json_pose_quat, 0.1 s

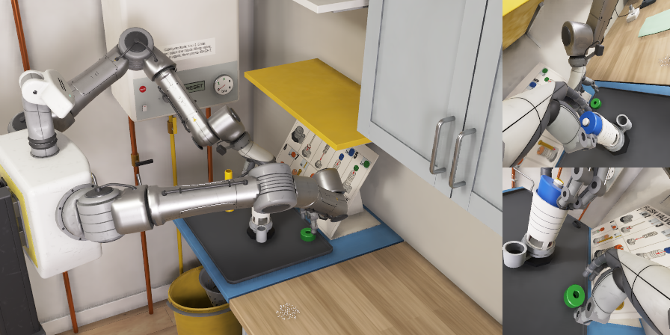R 752 -186 62, 0 0 -100, 44 90 0, 65, tips 12 10 134, 25 91 136, 7 92 135, -11 44 71. L 646 -82 171, 1 2 -100, -71 71 0, 42, tips 14 -21 134, 26 -78 136, 7 -79 136, -11 -46 60. Base. Camera -330 -1412 1224, 50 70 -51, 82 -58 0
{"right": {"position": [0.752, -0.186, 0.062], "rotation": [0.000, 0.226, 0.974, 0.001], "gripper": 0.065, "thumb": [0.012, 0.010, 0.134], "index": [0.025, 0.091, 0.136], "middle": [0.007, 0.092, 0.135], "ring": [-0.011, 0.044, 0.071]}, "left": {"position": [0.646, -0.082, 0.171], "rotation": [0.009, -0.384, 0.923, 0.006], "gripper": 0.042, "thumb": [0.014, -0.021, 0.134], "index": [0.026, -0.078, 0.136], "middle": [0.007, -0.079, 0.136], "ring": [-0.011, -0.046, 0.060]}, "base": [0.000, 0.000, 0.000]}

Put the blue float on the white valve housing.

{"right": {"position": [0.752, -0.185, 0.062], "rotation": [-0.001, 0.166, 0.986, 0.001], "thumb": [0.011, 0.010, 0.134]}, "left": {"position": [0.646, -0.082, 0.173], "gripper": 0.043, "index": [0.026, -0.079, 0.135], "ring": [-0.011, -0.046, 0.061]}}
